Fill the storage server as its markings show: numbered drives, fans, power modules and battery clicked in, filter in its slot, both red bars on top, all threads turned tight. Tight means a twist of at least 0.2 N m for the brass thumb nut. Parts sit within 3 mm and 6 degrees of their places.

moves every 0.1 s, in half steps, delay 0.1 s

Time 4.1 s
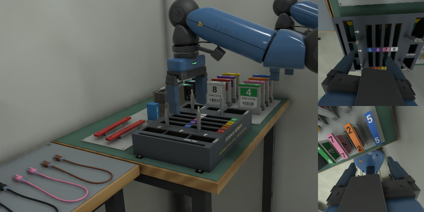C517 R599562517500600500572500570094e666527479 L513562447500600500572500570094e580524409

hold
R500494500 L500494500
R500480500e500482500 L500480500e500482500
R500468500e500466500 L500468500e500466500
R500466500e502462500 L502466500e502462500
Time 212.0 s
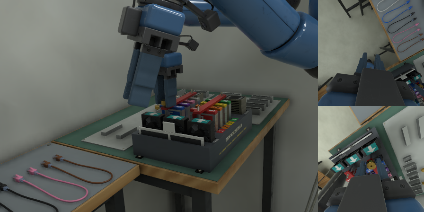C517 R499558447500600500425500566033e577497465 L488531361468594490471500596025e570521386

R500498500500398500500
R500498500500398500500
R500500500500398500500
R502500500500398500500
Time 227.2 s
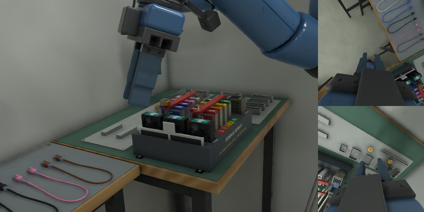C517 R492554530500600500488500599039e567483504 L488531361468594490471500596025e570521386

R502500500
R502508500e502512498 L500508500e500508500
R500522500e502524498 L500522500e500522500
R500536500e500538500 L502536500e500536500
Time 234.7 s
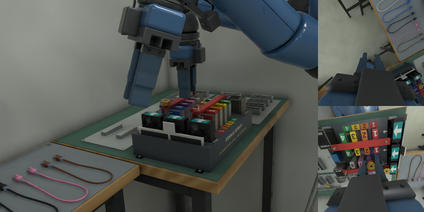C517 R515555447500600501465501406025e591509466 L488531361468594490471501596025e570522386

R518498434498440500500
R512504458498460500500
R506506480500480500500
R504504494500492500500
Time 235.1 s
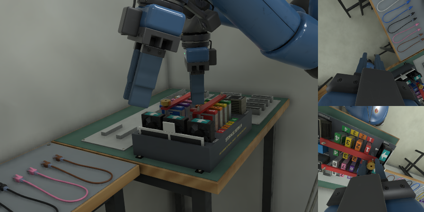C517 R518555435500600500503500400025e592509462 L488531361468594490471500596025e570522386

hold
hold
hold
R498500500
hold
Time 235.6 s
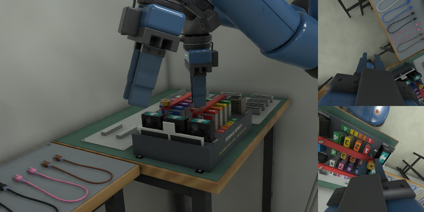C517 R519556434500600500505500400025e593509462 L488531361468594490471500596025e570522386

R498500500
hold
R500502500
R500502498
R500502498
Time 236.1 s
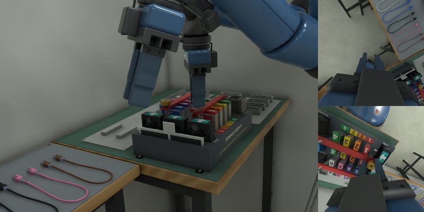C517 R518556434500600500505500400025e592508462 L488531361468594490471500596025e570522386

hold
R502502500
R502502502
R500502502
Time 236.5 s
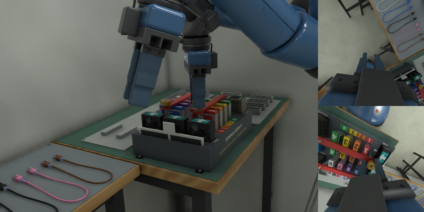C517 R518557434500600500505500400025e593509462 L488531361468594490471500596025e570522386

R498502502
R498504500
R500508500
R500510500
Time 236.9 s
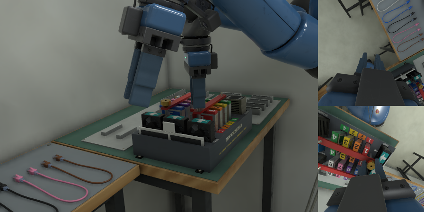C517 R518557434500600500505500400025e592508462 L488531361467594490471500596025e570522386

hold
hold
hold
R498500500500534500500
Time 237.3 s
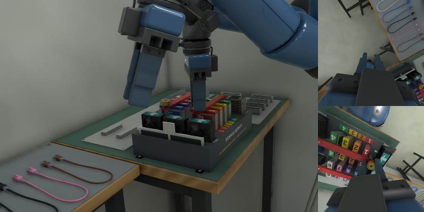C517 R519558434500600500505500400025e593509462 L488531361468594490471500596025e570522386

R498500500500568500500
R498500500500586500500
R498500500500598500500
R498500500500602500500
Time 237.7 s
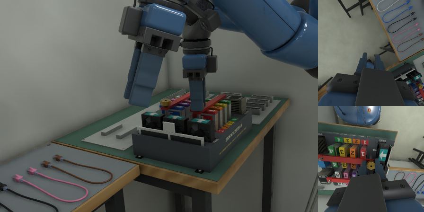C517 R519558434500600500455500411025e592508462 L488531361467594490471500596025e570522386

R498500500500602500500
R498500500500602500500
R498500500500602500500
R498500500500602500500
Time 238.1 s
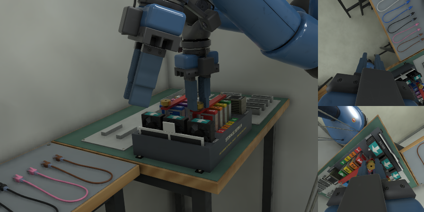C517 R518558434501600500405500468025e592508463 L488531361467594490471500596025e570522386

R498500500500604500500
R498500500500604500500
R498500500500602500500
R498500500500602500500
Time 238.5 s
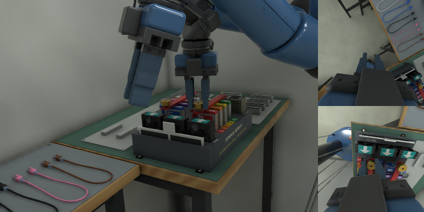C517 R518558434500600500410500544025e592509463 L488531361467594490471500596025e570522386

R498500500502602500500
R498500500502602500500
R498500500500604500500
R498500500500604500500
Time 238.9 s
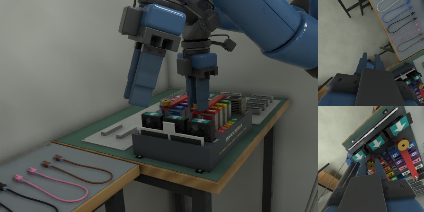C517 R518558434501600500467500594025e592508462 L488531361467594490471500596025e570522386

R498500500500602502500
R498500500500602502500
R498500500500602500500
R498500498500602500500
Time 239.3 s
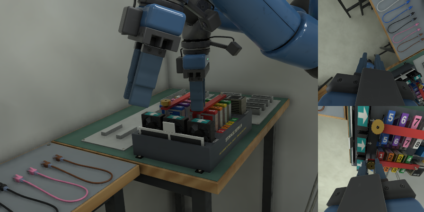C517 R518558434500600500543500590025e592509463 L488531361467594490471500596025e570522386

R498500498500602500500
R498500498500602500500
R498500500500604500500
R498500498500604500500
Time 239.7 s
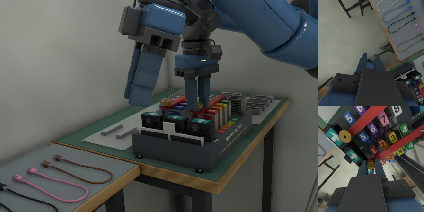C517 R518558434500600500594500534025e592509463 L488531361467594490471501596025e570522386

R498500498502602500500
R498500498500602500500
R498500498500600500510
R498500498500592500508
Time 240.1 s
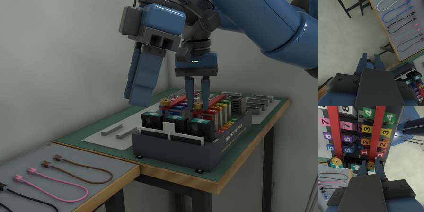C517 R518558434500600500591499458025e592508462 L488531361467594490471500596025e570522386

R498500498500572500500
R498500500500512500500
R500500500500452500500
R502500500500418500500
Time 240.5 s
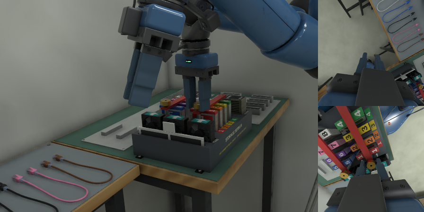C517 R518559434500600500575500434033e592508462 L488531361468594490471500596025e570522386

R502500500500402500500
R502500500500398500500
R500500500500398500500
R500500500500398500500
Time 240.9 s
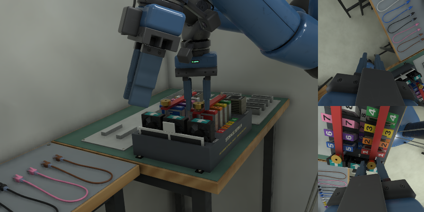C517 R518559434500600500600500501033e592508462 L488531361467594490471500596025e570522386

R500500500500398500500
R500498500498398500500
R500498500498398500500
R502500500500396500500
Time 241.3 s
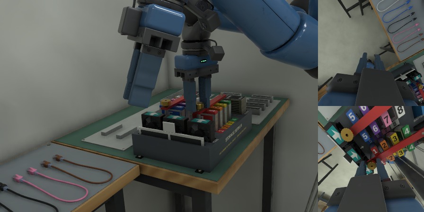C517 R518559434500600500571500571033e592509463 L488531361468594490471500596025e570522386

R502500500500398500500
R500500500500398500500
R500500500500398500500
R500500500500398500500
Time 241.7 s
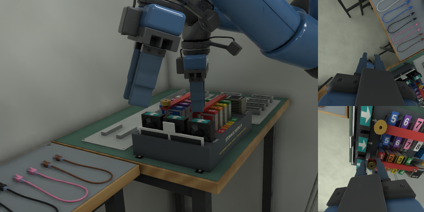C517 R518559434500600500500500600033e592509463 L488531361468594490471500596025e570522386

R500498500500398500500
R500498500500396500500
R500500500500396500500
R500500500500398500500
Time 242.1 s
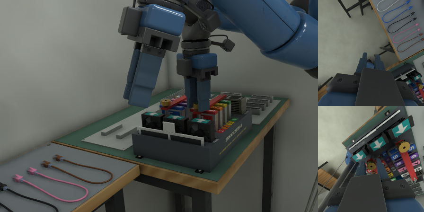C517 R518559434500600500429500571033e592508462 L488531361468594490471500596025e570522386

R500500500500398500500
R500500500500398500500
R500498500500398500500
R500498500500398500500
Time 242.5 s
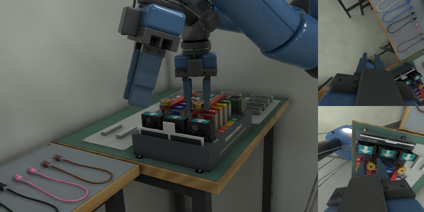C517 R518559434501600500400501501033e592508462 L488531361468594490471500596025e570522386

R502500500500398500500
R502500500500398500500
R500500500500398500500
R500500500498398500500
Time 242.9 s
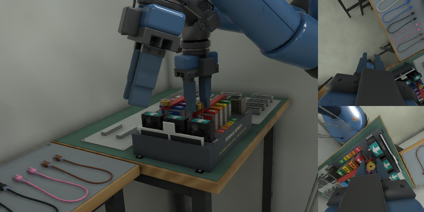C517 R518559434500600500428501431033e592508462 L488531361468594490471500596025e570522386

R500500500498398500487
R500498502500408500500
R500498500500424500500
R500500500500456500500
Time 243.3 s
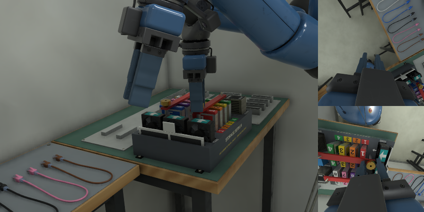C517 R518559434501600500492500400025e592508462 L488531361468594490471500596025e570522386

R500500500500484500500
hold
hold
hold
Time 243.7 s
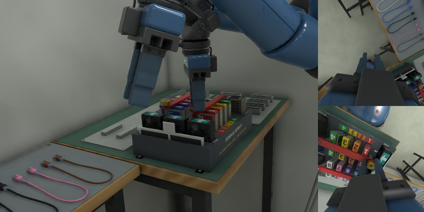C517 R518559434501600500505500400024e592508462 L488531361468594490471500596025e570522386

hold
R500500500500534500500
R500500500500568500500
R500500498500586500500
R500500498500596500500
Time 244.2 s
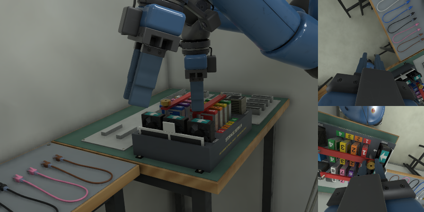C517 R518559434501600500472500404024e592508462 L488531361467594490471500596025e570522386

R500500498500602500500
R500500498500602500500
R500500498500602500500
R500500498500604500500
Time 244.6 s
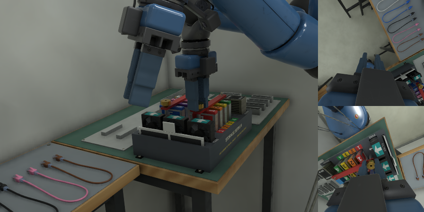C517 R518559434500600500413500450024e592509463 L488531361467594489471501596025e570522386

R500500498502604500500
R500500498502602500500
R498500496500602500500
R498500496500602500500
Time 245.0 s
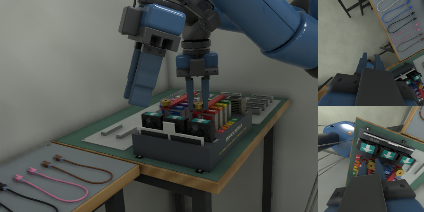C517 R519559435500600500404500526024e592509463 L488531361467594490471501596025e570522386

R498500498500602500500
R498500498500602500500
R496500498500602500500
R496500498500602500500
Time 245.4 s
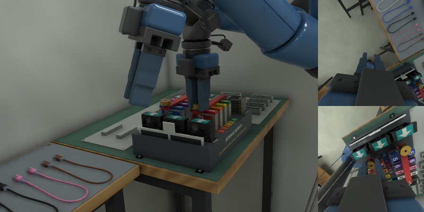C517 R519559434501600500450500586024e592509463 L488531361467594490471500596025e570522386

R496500498500602502500
R496500498500602502500
R496500498500602500500
R496500500500604500500
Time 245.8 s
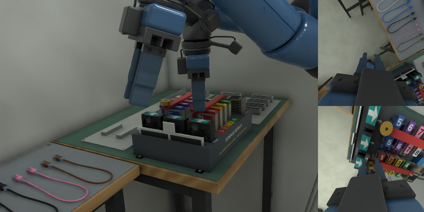C517 R519559434500600500525500597024e593509463 L488531361467594490471500596025e570522386

R496500500502604500500
R496500500502602500500
R496500500502602502500
R498498500500602502500
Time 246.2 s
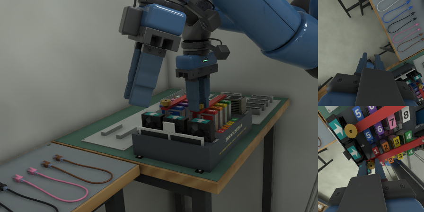C517 R519559434501600500586500551024e592509462 L488531361467594490471500596025e570522386

R498498500500602500500
R498498502500602500500
R498498502500602500500
R498498502500602500510
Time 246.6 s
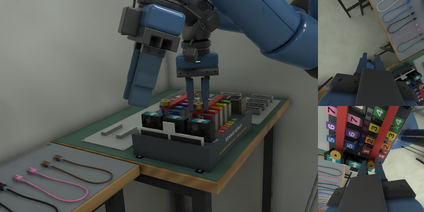C517 R518559434501600500597499476024e592509463 L488531361468594490471500596025e570522386

R498498500502592500500
R500498500502572500500
R500498500500514500500
R500498500500452500500
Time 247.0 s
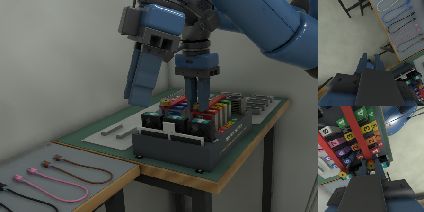C517 R518559434501600500568500426029e592508462 L488531361468594490471500596025e570522386

R500500500500416500500
R502500500500402500500
R502500500500398500500
R500500500500398500500
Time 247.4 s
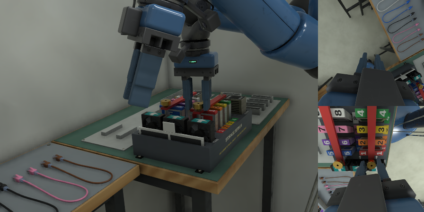C517 R518559434500600500598500481034e592508462 L488531361468594490471500596025e570522386

R500500500500398500500
R500500500500398500500
R500500500500398500500
R500500500498398500500
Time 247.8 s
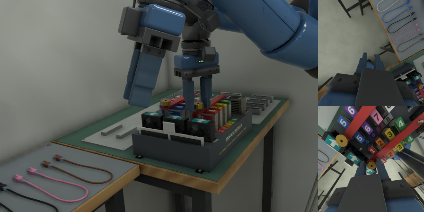C517 R518559434500600500583500556034e592508462 L488531361468594490471500596025e570522386

R502500500500398500500
R502498500500398500500
R500498500500398500500
R500500500500396500500
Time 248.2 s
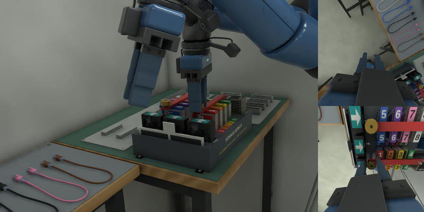C517 R518559434500600500520500598034e593509462 L488531361468594490471500596025e570522386

R500500500500398500500
R500500500500398500500
R500500500500398500500
R500498500500398500500
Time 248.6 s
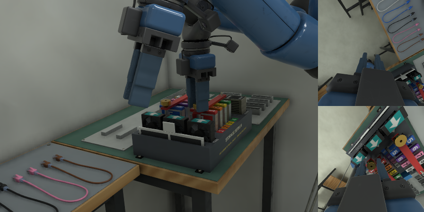C517 R518559434500600500445500584034e593509463 L488531361468594490471500596025e570522386

R500498500500398500500
R500500500500398500500
R500500500500398500500
R500500500500398500500
